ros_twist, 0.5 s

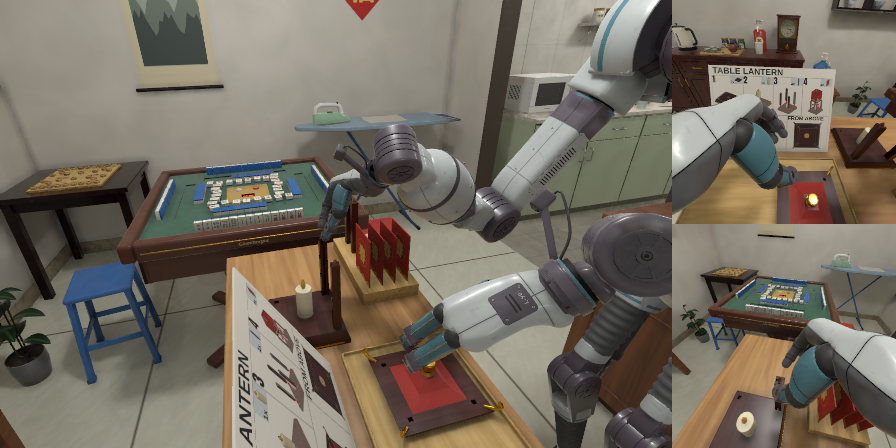R 733 -265 214, 46 -3 -89, -8 -100 -1, 20, tips 22 30 153, 22 87 155, 9 54 93. L 663 111 208, 14 -53 -84, -97 -24 -1, 57, tips 22 -20 153, 30 -97 154, 5 -97 154. Camera 888 447 576, -22 -87 -44, -97 26 -3

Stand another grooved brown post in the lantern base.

right_twist: {linear: {x: -0.048, y: -0.082, z: 0.045}, angular: {x: 0.00, y: 0.00, z: 0.57}}
right_gripper: {position: 0.021}
right_thumb: {thumb_x: 0.000, thumb_y: 0.000, thumb_z: 0.000}
right_index: {index_x: 0.000, index_y: 0.000, index_z: 0.000}
right_middle: {middle_x: 0.000, middle_y: 0.000, middle_z: 0.000}
left_twist: {linear: {x: 0.000, y: 0.000, z: 0.000}, angular: {x: 0.00, y: 0.00, z: 0.00}}
left_gripper: {position: 0.057}
left_thumb: {thumb_x: 0.000, thumb_y: 0.000, thumb_z: 0.000}
left_index: {index_x: 0.000, index_y: 0.000, index_z: 0.000}
left_middle: {middle_x: 0.000, middle_y: 0.000, middle_z: 0.000}
